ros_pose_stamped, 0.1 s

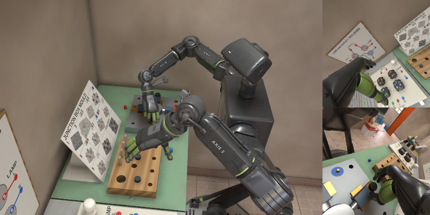R 406 -198 94, 1 0 -100, -38 92 0, 34, tips 15 22 124, 24 71 125, 6 71 125, -10 41 62, -22 40 56. L 352 389 471, 0 0 -100, -100 0 0, 96, tips 15 12 123, 21 -106 124, 4 -106 125, -13 -107 122, -28 -104 102. Base. Camera 278 1019 1173, 6 -77 -63, -99 -10 3
right_pose: {position: {x: 0.4055, y: -0.1982, z: 0.0940}, orientation: {x: -0.194, y: 0.981, z: 0.000, w: 0.004}}
right_gripper: {position: 0.0343}
right_thumb: {thumb_x: 0.0148, thumb_y: 0.0220, thumb_z: 0.1238}
right_index: {index_x: 0.0236, index_y: 0.0712, index_z: 0.1249}
right_middle: {middle_x: 0.0059, middle_y: 0.0713, middle_z: 0.1249}
right_ring: {ring_x: -0.0096, ring_y: 0.0407, ring_z: 0.0624}
right_little: {little_x: -0.0219, little_y: 0.0396, little_z: 0.0561}
left_pose: {position: {x: 0.3519, y: 0.3890, z: 0.4711}, orientation: {x: 0.707, y: -0.707, z: 0.000, w: 0.001}}
left_gripper: {position: 0.0960}
left_thumb: {thumb_x: 0.0150, thumb_y: 0.0120, thumb_z: 0.1231}
left_index: {index_x: 0.0211, index_y: -0.1056, index_z: 0.1242}
left_middle: {middle_x: 0.0040, middle_y: -0.1062, middle_z: 0.1253}
left_ring: {ring_x: -0.0126, ring_y: -0.1069, ring_z: 0.1215}
left_little: {little_x: -0.0282, little_y: -0.1044, little_z: 0.1022}
base: {forward: 0.0000, left: 0.0000, turn_left: 0.000}

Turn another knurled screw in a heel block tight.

right_pose: {position: {x: 0.4066, y: -0.1977, z: 0.0940}, orientation: {x: -0.402, y: 0.916, z: 0.001, w: 0.003}}
right_gripper: {position: 0.0347}
right_thumb: {thumb_x: 0.0149, thumb_y: 0.0217, thumb_z: 0.1239}
right_index: {index_x: 0.0236, index_y: 0.0723, index_z: 0.1249}
right_middle: {middle_x: 0.0066, middle_y: 0.0716, middle_z: 0.1249}
right_ring: {ring_x: -0.0097, ring_y: 0.0407, ring_z: 0.0636}
right_little: {little_x: -0.0220, little_y: 0.0401, little_z: 0.0576}
left_pose: {position: {x: 0.3524, y: 0.3895, z: 0.4709}, orientation: {x: 0.707, y: -0.707, z: 0.000, w: 0.001}}
